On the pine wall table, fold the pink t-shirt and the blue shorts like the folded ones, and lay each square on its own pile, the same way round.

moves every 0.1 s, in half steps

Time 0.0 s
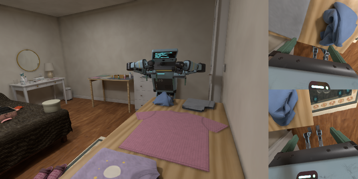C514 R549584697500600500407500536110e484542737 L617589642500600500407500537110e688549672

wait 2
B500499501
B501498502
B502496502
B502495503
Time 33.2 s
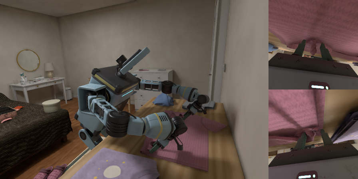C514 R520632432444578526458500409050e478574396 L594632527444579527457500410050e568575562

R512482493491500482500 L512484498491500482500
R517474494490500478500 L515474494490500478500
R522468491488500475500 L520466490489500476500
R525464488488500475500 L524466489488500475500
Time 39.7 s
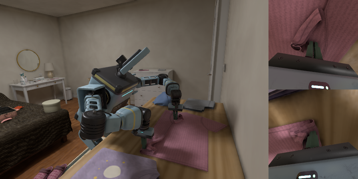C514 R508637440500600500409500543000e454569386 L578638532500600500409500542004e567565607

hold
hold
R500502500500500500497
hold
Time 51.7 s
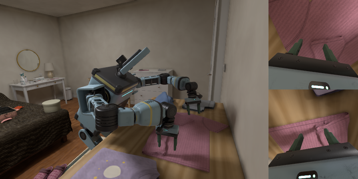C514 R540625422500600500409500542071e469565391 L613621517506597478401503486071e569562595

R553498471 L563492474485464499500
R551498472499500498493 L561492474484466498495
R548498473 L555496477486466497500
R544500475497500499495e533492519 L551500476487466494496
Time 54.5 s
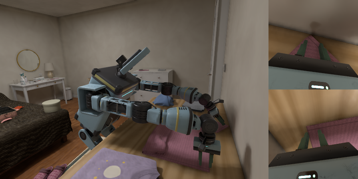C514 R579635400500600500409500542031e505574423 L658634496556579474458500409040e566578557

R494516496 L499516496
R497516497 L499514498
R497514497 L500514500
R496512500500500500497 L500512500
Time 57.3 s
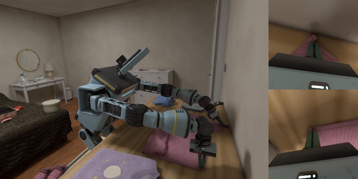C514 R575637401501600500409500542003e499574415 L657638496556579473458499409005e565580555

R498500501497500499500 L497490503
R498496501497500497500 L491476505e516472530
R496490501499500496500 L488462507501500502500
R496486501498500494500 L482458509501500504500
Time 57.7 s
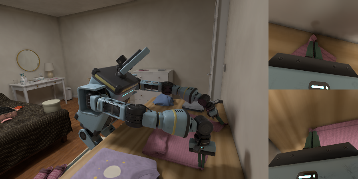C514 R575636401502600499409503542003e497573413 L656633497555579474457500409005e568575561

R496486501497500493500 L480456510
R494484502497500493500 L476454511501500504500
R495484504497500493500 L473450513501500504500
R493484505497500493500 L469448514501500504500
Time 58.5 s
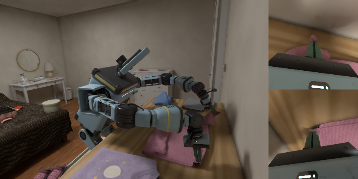C514 R572630402515599493411516542003e486568402 L642612503552582476458500409005e570559579

R486486508495500487500 L443452524
R483486511492500484500 L437450526501500502500
R479486512492500484500 L429452532e487462561
R477488513494500483500 L421454535
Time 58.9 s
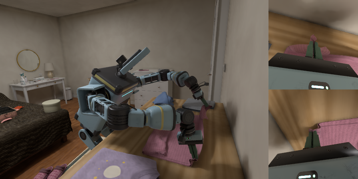C514 R568627404526596488413528541002e478566396 L629601509551583476458500409005e568551592

R475490514493500481500e454488475 L417462536
R475492514493500481500 L419474535
R477496513493500481500 L421490535
R479502512491500482500 L423504534500500500500
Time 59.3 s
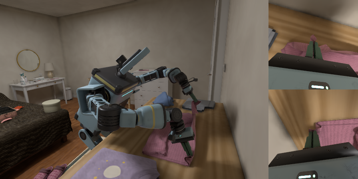C514 R563625407539590482418543539002e469565391 L611595517551582476458500409005e565547605

R478506510491500482500 L425518533497500499500e483502551
R476508511493500481500 L427530534497500497500e485508544
R478510510493500481500 L431538533499500496500e487512539
R480510510491498482500 L435544531
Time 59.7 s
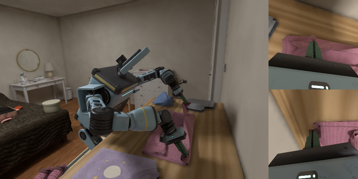C514 R558626409551583476425556536002e462567389 L595600524554581475458500409005e561549615

R481512507492500484500 L442544527499500498500
R483510506494500485500 L449544524499500498500
R485510506495500487500 L458544520499500496500
R488510507494500490500 L462546519
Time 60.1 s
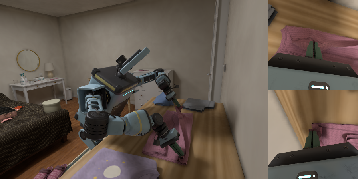C514 R554629411560575472432566532002e456571387 L584610529555579474458500409005e560554620

R490510506495500491500 L465548515499500498500
R491510504496500491500 L470548516499500498500e500522506
R491510504496500491500 L475548514499500498500e501522504
R493508503496500491500 L478546510499500498500e503522503
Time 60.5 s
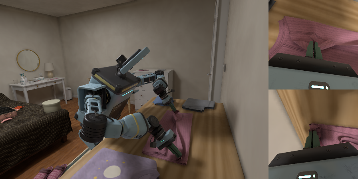C514 R552631412565569469437572530002e454573387 L578620533557578474458500409005e560559621

R493510503497500493500 L480546510499500498500e500526500
R494508500496500495500 L484540508499500498500e502526499
R494506502496500495500 L488538507499500498500e503520501
R494508502498500494500 L490534506e502520499
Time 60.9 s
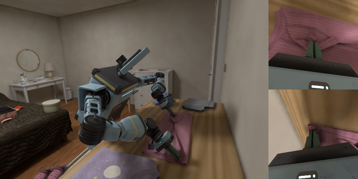C514 R551632412568565468441576528002e453576386 L574629535558577473458500409005e561564621

L494520502e502512499
R500502500 Le501502497
L500500500
hold
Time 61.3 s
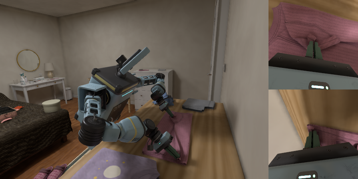C514 R551633412569564467442577528002e452576386 L573632535558577473458500409005e561566621

hold
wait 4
R500500500500500500507 L502500499499500498507
R500500500500500500514 L504500499499500498519
R498498501
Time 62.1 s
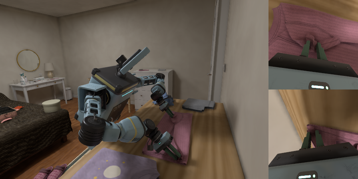C514 R551633412569564467442577528016e452576386 L574632535559576473458500409024e561566621

R498498501500500500508 L502500499500500500512
R498498501 L502500499
R498496501500500500504 L502500499501500502505
R494494502501500502500 L498498501501500504500
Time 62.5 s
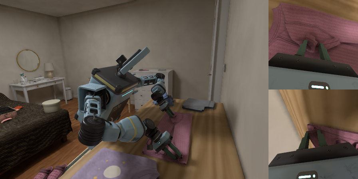C514 R550632412569564467442577528028e452576386 L574632535558577473458500409040e561566621

R491494504501500504500 L496496501502500506500
R483490506501500504500 L491490504503500507500
R478486510502500506500 L486484508504500509500
R475482512502500506500 L480480510504500509500
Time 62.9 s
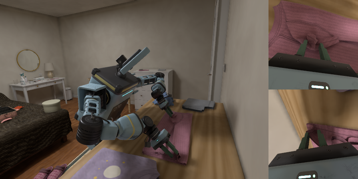C514 R546630414567567468439574529028e450575386 L572629536553581475458500409040e560564622

R475480512502500506500 L481478507505500509500
R480480510503500507500e492478497 L485478506506502510500
R487480505505500509500 L491476504506506510497
R495478504507500512500 L498476501509516512500
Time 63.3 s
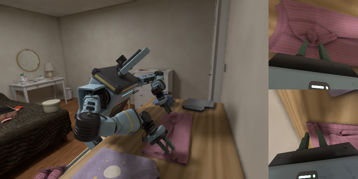C514 R542626416563572471435569531028e448571385 L569624537546586477455501411037e559560623

R501478502506500517500 L504474499511526513500e488472513
R503476501507500519500 L507472495513532512500e490472508
R503474501509500518500 L509472495513532512497e493476505
R505474502509500518500 L510472492514532514500e497476499
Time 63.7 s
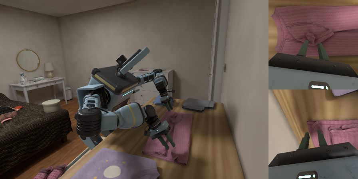C514 R543620416553581475426558535028e450566385 L570618536533592477435503424034e557555625

R505476502509500518500 L514470491514532514500
R505476502508500521500 L514472491513532512500
R505476502508500521500 L514474491513532512496
R506478504509500518500 L514478492512532515500
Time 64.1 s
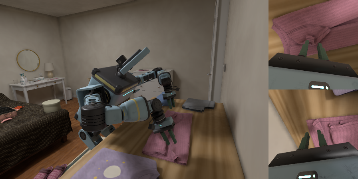C514 R544615417540590481419544538028e455561387 L573612534518596480419503442030e558551623

R505480502508500516500 L514480491511534513500
R504486500508500516500 L512486493512534510500
R504488499506502517497 L510490494511534506497e510490475
R506488500506502515500 L510494494510534505500e508490477
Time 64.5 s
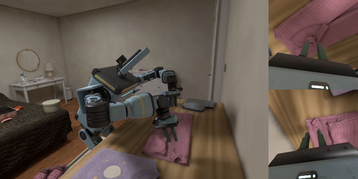C514 R545612417529595486414532540025e460559388 L576609532506599485407500464027e560549618

R506488500506500515500 L511494496509534501500e507492480
R507490497507500512500 L511494496508536499500e507496484
R507492497507500512500 L511494496508536499497e507496480
R509494496505500513500 L513496495508536499500e507498480
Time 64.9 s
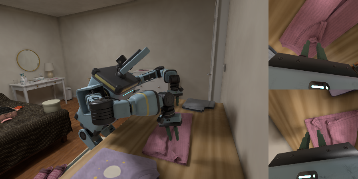C514 R546609417519598491412521542025e464557390 L578608531503599490400502491024e562548613

R512492498505500513497 L513496495506536500500e507500480
R512492498505500513500 L511498496506536500500e507500480
R511492496505500513496 L511498496508534499497e507498480
R513494495507500512500 L510498494509536501500e507494478
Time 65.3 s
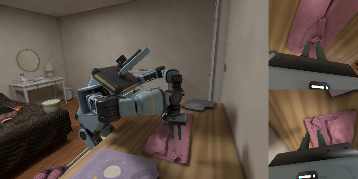C514 R549608416509599495410511542025e470556393 L581607530501600495402502517021e563547609

R513496495507500512500 L512498493507536502500
R513498495505500513500 L513498495508536499500
R513498495505500513500 L511500496506532500500
L506500498504520500500
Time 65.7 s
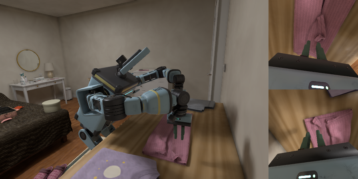C514 R552607415500600500409500542021e476556396 L583607529499600500409500541021e565547605

L502500499
R500500500
hold
R502502499500500500497 L500502500
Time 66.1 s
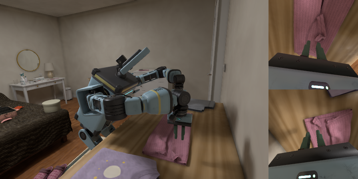C514 R552607415500600500409500542021e476556396 L583607529500600500409500542021e565547604

R502516495501500502500 L504514499
R503530490502500506500 L506530500501500504500
R504542488503500507500 L509542501502500506500
R505548485503500507500 L509548501503500507500
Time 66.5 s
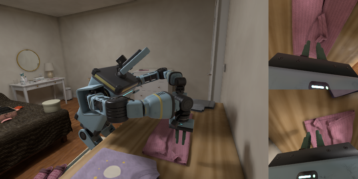C514 R552614413496600502410496542018e478559397 L584614529497600501409497542021e566550603

R505552485504500509500 L508552499505500507500e509522484
R505554485505500509497 L508554499505500507500e508518482
R506554487505500509500 L508554499504500509500
R505550490504500511500 L506550500504500509500
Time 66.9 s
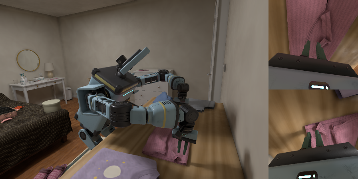C514 R554625410489599506410488542015e482565399 L586625529490599504410489542021e568555599

R502546495504500509500 L503546501
R499538498 L503540501501500504500
R498534501 L500534500
R500530500500500500500 L500530500
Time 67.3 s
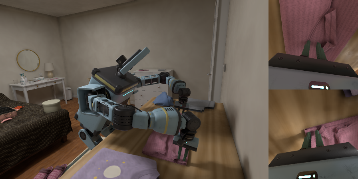C514 R554634410486599507411484542015e485569401 L586634529488599505410486542021e569560597

R500526500 L500524500
R500520500 L500520500
R500514500 L500514500500500500497
R499512498 L500510500
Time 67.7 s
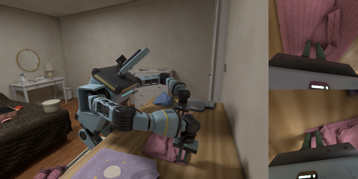C514 R554636410486599507411485542015e485571401 L586637529488599505410487542019e569562597

L500510500e500494496
R498512501e503498501 L498510501e501496497
hold
hold
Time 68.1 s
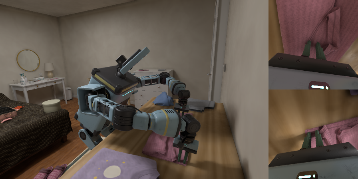C514 R554637410486599507411485542015e485570401 L586637529488599505410487542019e569561596

hold
hold
R496510501499500498507 L494508502499500498511
R493508503498500494514 L489508504498500494522
R491508504498500494500 L485508506498500494500
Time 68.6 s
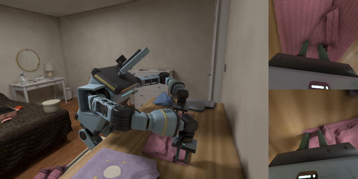C514 R553636411490599505410488542029e483570400 L585637529492600504410491542040e569561598

R493508503498500494508 L490508506499500496516
R491508504499500496500 L491508505499500498500
R491508504499500498508 L491508505499500498511
R491508504499500498500 L488508507
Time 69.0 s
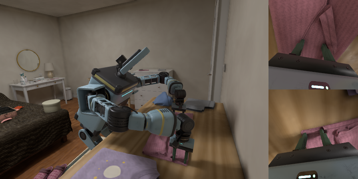C514 R551636411493600504410492542044e480569397 L583637530495600502409495542060e568560601

R493508503499500498507 L490508506500500500510
R491508504 L488508507500500500500
R491508504500500500507 L490508506500500500511
R489508504 L488508507
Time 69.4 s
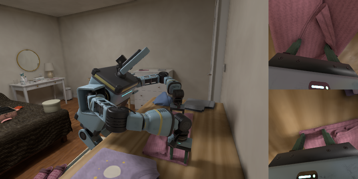C514 R550637412495600503410494542058e478569396 L581637531497600501409496542080e567560603

R491508504500500500508 L490508506501500502510
R491508504 L486508508501500502500
R491508504500500500507 L488508507501500502511
R489508504 L488508507
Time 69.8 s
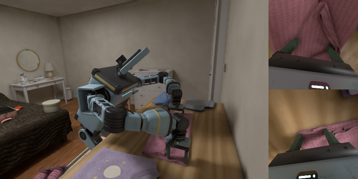C514 R548637413497600502409496542072e476569395 L578637532497600501409497542100e567560605

R491508504501500502507 L490508506501500502510
R491506504 L488508507
R491508504 L490508506
R493508503501500502500 L491506505
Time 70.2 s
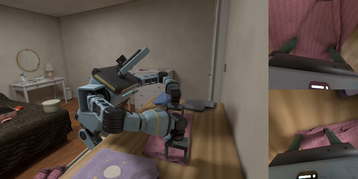C514 R547637413497600502409497542080e474569394 L577637533498600500409498542110e567560606

hold
hold
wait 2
R498498501501500502500 L499498503503500501497
R500490500 L501488502503500501493
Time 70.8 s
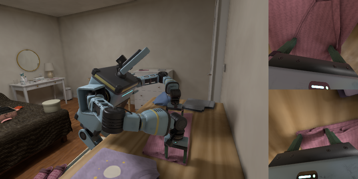C514 R547636413497600502409497542079e474569394 L577637534498600501409498542104e566560607

R502480499500500500500 L502480499
R504472499497500497500e502494499 L504474499501500502497e499482498
R502466499e497480499 L502474499
R500464500499498496503 L500478500501500502477
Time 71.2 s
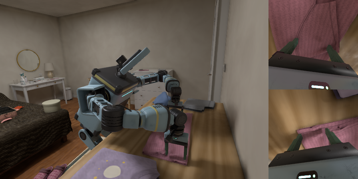C514 R547630413499600500409499542079e473566394 L577631533497600501410497543093e566557606

R499460509499488496500 L494486500
R493460522500474500504 L486494503501500504467
R488454541500468500500 L477494507502500506500
R484452558500466500503 L468496510502500506465
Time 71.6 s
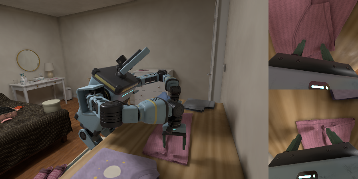C514 R545621419500600500403500525088e472562393 L573630534494600503410494542046e566556607

R480454572500464500500 L466498511502500506500
R480456576500464500506 L471498509502500506479
R479462574501466502500 L483502506
R480466570501466502507 L493506503501500504500
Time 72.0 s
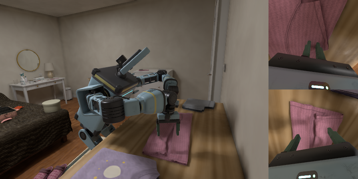C514 R541612435500600499400500498100e474558395 L568630536491600504410490542018e565556609

R482472569503468501500e516476513 L498514501
R483476567502470499505e518480514 L500522500
R483478562500472500500e521486516 L500526500
R484482558500474500503 L500528500
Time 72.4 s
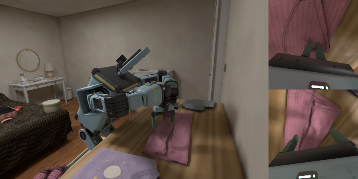C514 R537606449500600500403500476109e478554398 L568634536490599504410489542018e566558608

R485488551500478500500 L500526500
R488490541500484500500 L500522500
R494494524501492502500 L500512500
R499498509
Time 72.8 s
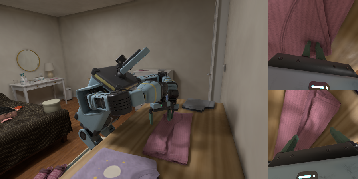C514 R535604456500600500406500466109e481552400 L568637536490599504410490542018e566560608

hold
hold
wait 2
L494508502499500496511
L491508504497500493521
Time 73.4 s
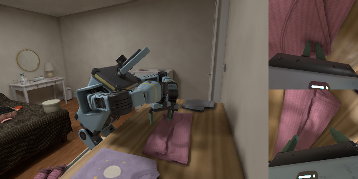C514 R535605456500600500406500467109e482552400 L568637536492600503410491542021e566560608

L490508506498500494500
L490508506499500496513
L488508507499500498500
L490508506499500498511
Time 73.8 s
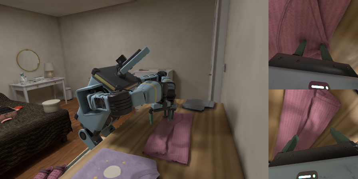C514 R535605456500600500406500467109e482552400 L566637537496600502410496543048e565560610

L488508507
L490508506500500500511
L488508507
L488508507500500500511
